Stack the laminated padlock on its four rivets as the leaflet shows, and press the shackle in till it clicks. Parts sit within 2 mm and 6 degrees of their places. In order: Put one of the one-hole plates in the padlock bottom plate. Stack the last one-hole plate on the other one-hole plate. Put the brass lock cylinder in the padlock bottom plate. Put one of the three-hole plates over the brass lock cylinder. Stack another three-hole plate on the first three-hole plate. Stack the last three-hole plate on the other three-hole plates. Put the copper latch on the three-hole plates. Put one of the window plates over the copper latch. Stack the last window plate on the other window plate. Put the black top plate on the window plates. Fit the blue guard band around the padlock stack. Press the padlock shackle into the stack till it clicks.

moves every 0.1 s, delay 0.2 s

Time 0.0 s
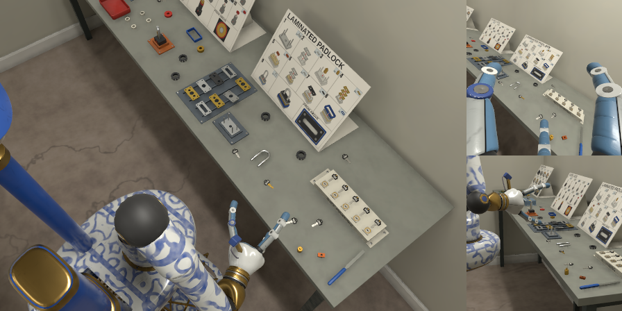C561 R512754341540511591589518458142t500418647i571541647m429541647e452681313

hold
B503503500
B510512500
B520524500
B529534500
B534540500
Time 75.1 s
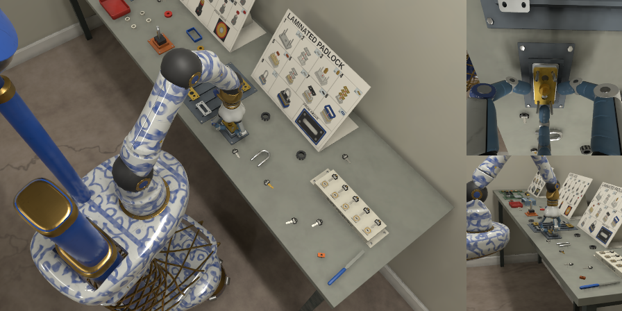C561 R492817453502600500599498511043t500470632i526515633m476514632e462692412

hold
R500495500
R500489500
R500479500
R501473502t500499500i501500500m499501500
R503479510e497496494
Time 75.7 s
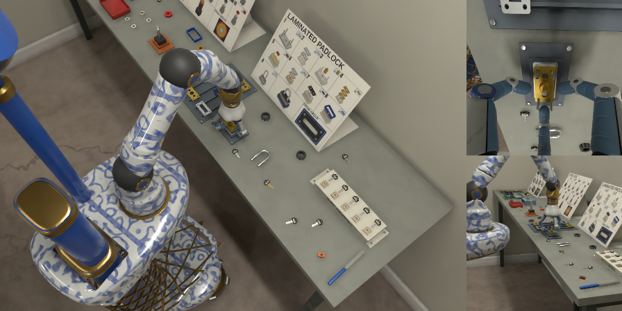C561 R492815453502600500599498511044t500470632i526515633m475515632e461691411

R505489520
R509497535m499500500
R511500548500501501500
R513501555
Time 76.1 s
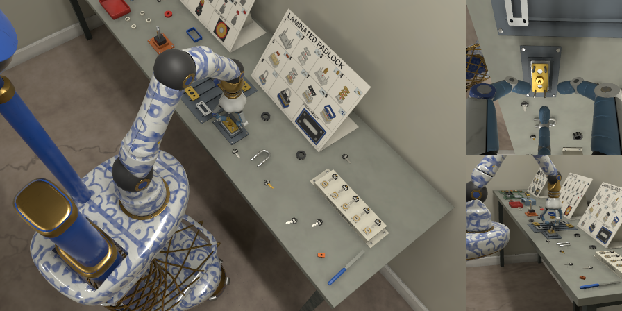C561 R493806458502600500599498511046t500469632i527515633m474516633e459689409

R514501556
R513502555
R513504554501501500500
R511510546
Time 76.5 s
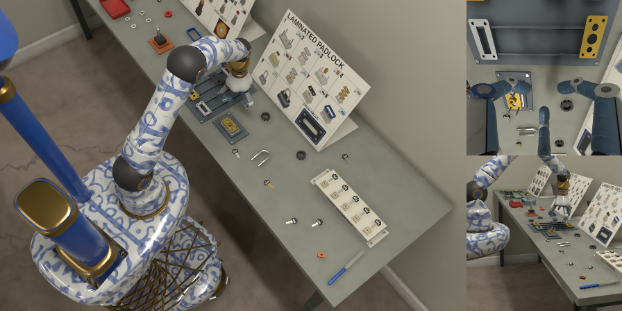C561 R498806480500600499600500510046t500469632i527515633m473515633e465700422

R508516535
R505516521
R502512509
hold
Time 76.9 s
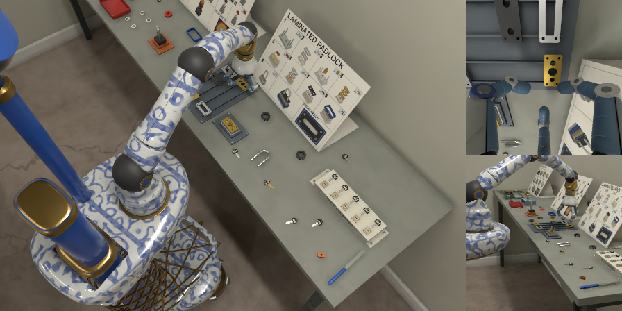C561 R502810500499600499600501509046t500469632i527515633m473515633e468715434

R500501500
hold
hold
hold
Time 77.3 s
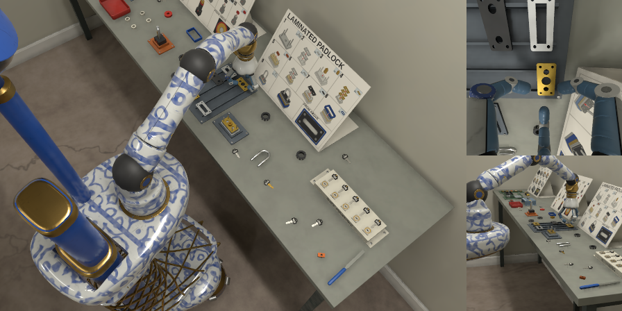C561 R503813502500600500600500509046t500469632i527515633m473515633e469718436

R501503500
R503507501
R503512501
R501514500
R500511500
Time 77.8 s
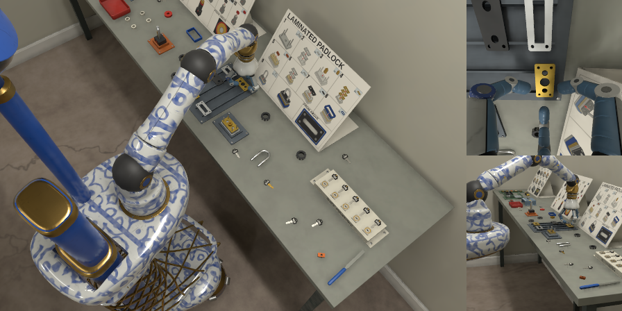C561 R504815502500600500600500509046t500469632i527515633m473515633e469719437

R500505500
hold
hold
R500500500t500501500i497498500m502499500
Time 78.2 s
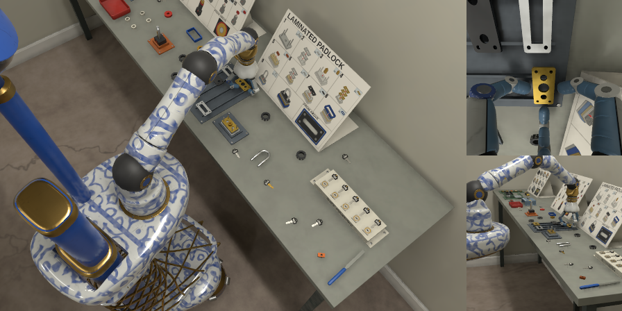C561 R504819502500600500600500509046t500469632i527515633m473515633e470722438

Rt500507500i495497500m507496500
Rt500510500m504498500
Rt500506500i495497500m504498500
Rt500499500i499499500m502499500
Rt500500499i496497498m503498499
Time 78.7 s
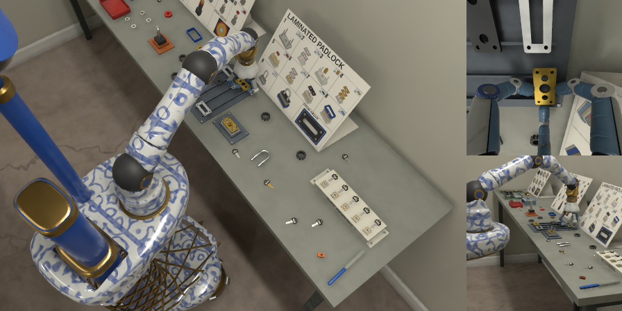C561 R504819502500600500600500509035t500476633i523514633m478513633e470722438

hold
Rt500503499
hold
hold
R500495500
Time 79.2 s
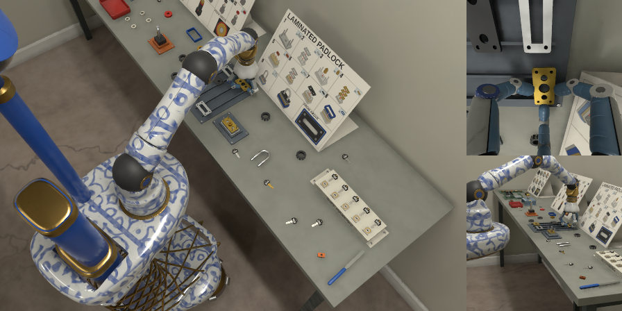C561 R504819502500600500600500509034t500475633i522513633m479512632e470722438

R500489498
R498477489
R495469478
R491472464e495460471
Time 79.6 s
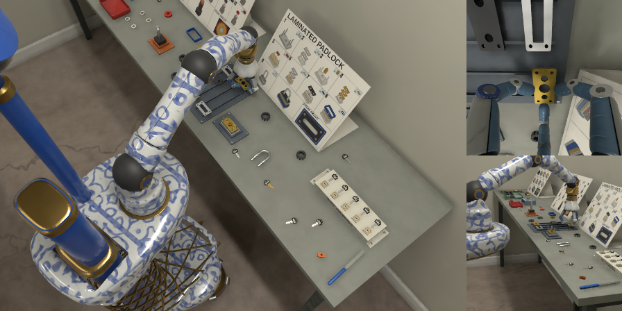C561 R503814500500600500600500509033t500475633i521513633m480512632e469718436

R488482452i498497499m502499499
R487491445t500502498i498497498
R486496443m503499499
R486498444i497497498
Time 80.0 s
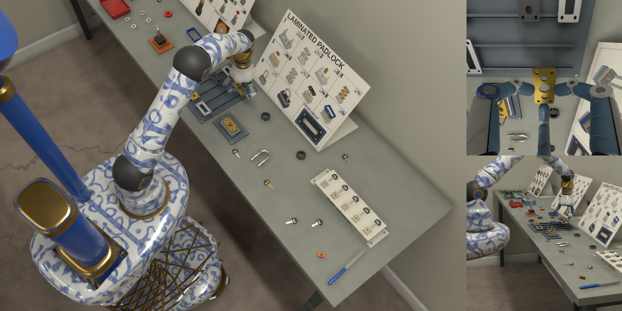C561 R500806485501600501600499509033t500475633i521513633m480512632e467704426

R486499445499501501500
R488499453
R491499464
R495501479
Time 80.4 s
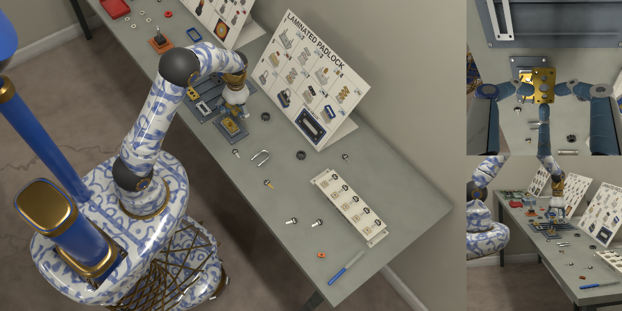C561 R494806461501600501600499508033t500475632i522512632m480512632e461691412

R498502491
R499504498t500502499i498498499m501499499
R500504499
R500503500
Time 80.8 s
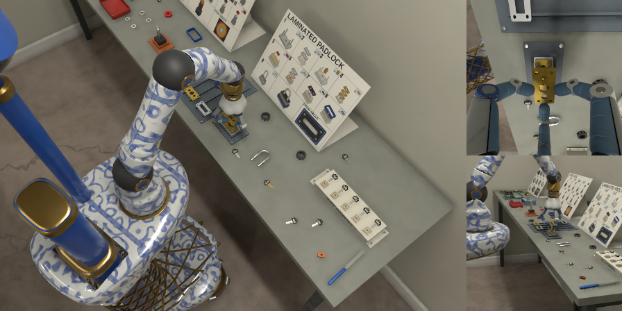C561 R492806454500600500600500508033t500475632i522512632m480512632e459687406

R500501500
hold
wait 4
R500499500499500499500
R500500500499500498500
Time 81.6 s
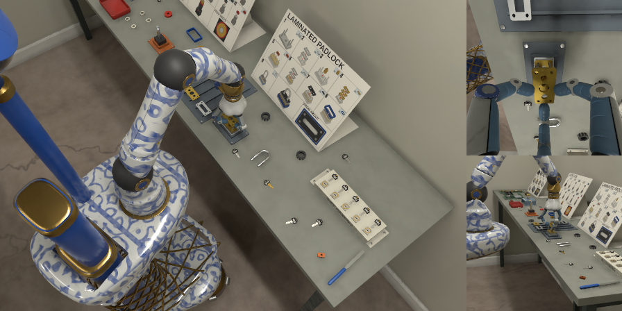C561 R492808453500600500600500508033t500475632i522512633m480511632e459688407

R499501500498500496500
R498503499497501495500
R499506500498501496500
R500508500
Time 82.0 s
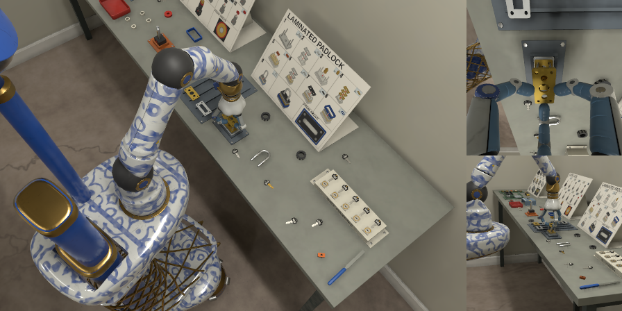C561 R492808453505600497600495508033t500475632i522512633m480511632e457688409

R500507500
R500505500
R500503500
hold
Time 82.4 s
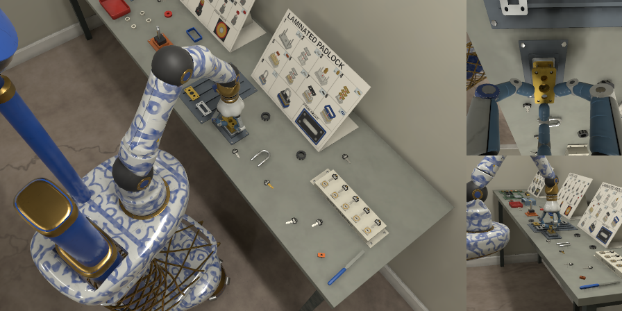C561 R492811453507600496600494507033t500475632i522512633m480511632e457689411

hold
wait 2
R499503500
R499506500
R499509500
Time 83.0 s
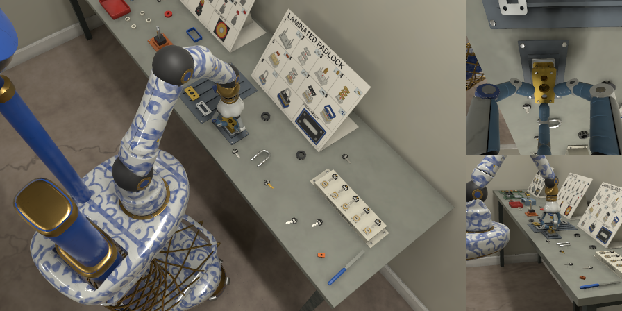C561 R492812453507600496600494507033t500475632i522512633m480511632e458689412

R499511500
R499508500
hold
Ri498497499m501498499
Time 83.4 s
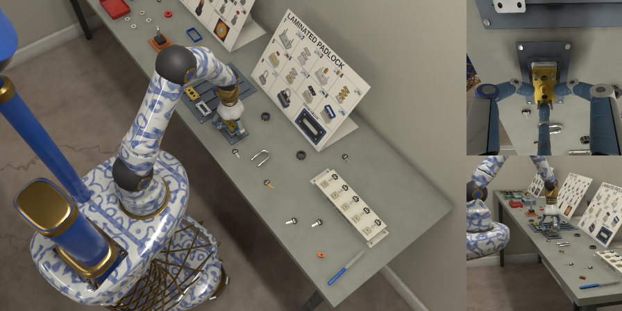C561 R492816453506600496600494507033t500475632i522513632m480512632e459691413

hold
Rm501497499
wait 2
R499501500499500500500t500501500i499498500m501499500
Rt500501500i499500500m500501500
Rt500499500i501500500m499501500
Rt500498500i502501500m498501500
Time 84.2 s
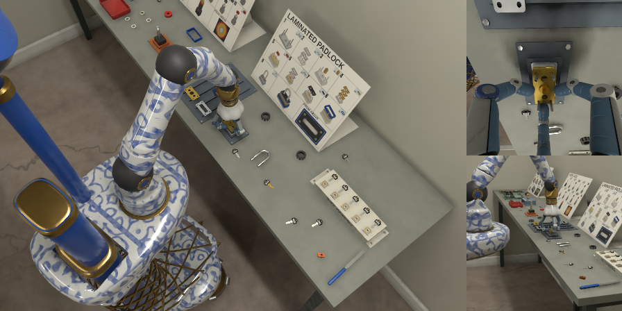C561 R492816453507600496600494507033t500475632i522513632m479511632e459691414

Rt500496500i503501500m498501500
Rt500496500i504501500m497502500
Rt500496500i504502501
R500500500t500498500i504502501
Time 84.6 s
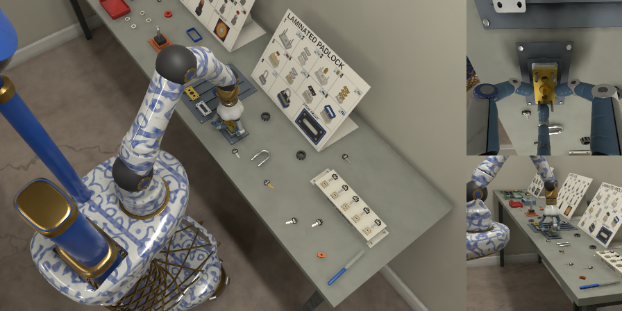C561 R492816453507600496600494507038t500472632i523514631m477512632e459691414

Ri501501501m498501500
Rm498501500
Ri500499500m499501500
Rt500500501
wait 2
